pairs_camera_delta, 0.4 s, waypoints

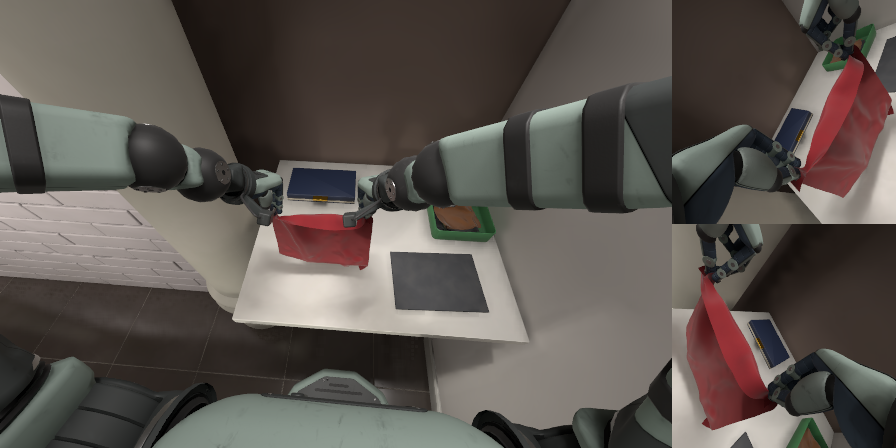R 62 -23 524, -1 58 81, -25 -79 56, 0, tips 14 35 104, 20 40 105, 5 37 104, -8 36 47. L -126 -31 529, 0 58 82, -40 75 -53, 0, tips 12 -33 105, 21 -40 105, 5 -38 104, -8 -36 47. Base. Head 5 54. Camera 671, 0 -58 -81

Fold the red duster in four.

R: position x=-1 y=+12 z=-8 rotation rx=-0.2 ry=+0.1 rz=+0.0 thumb thumb_x=+3 thumb_y=+29 thumb_z=-17 index index_x=-5 index_y=-15 index_z=-8 middle middle_x=-3 middle_y=-13 middle_z=-9 ring ring_x=+0 ring_y=-1 ring_z=+1 | L: position x=-2 y=+12 z=-8 rotation rx=-0.1 ry=+0.0 rz=+0.0 grip=+1 thumb thumb_x=+4 thumb_y=-33 thumb_z=-18 index index_x=-7 index_y=+16 index_z=-8 middle middle_x=-1 middle_y=+12 middle_z=-8 ring ring_x=+0 ring_y=+0 ring_z=+0 | base forward=+0 left=+0 turn_left=+0.0
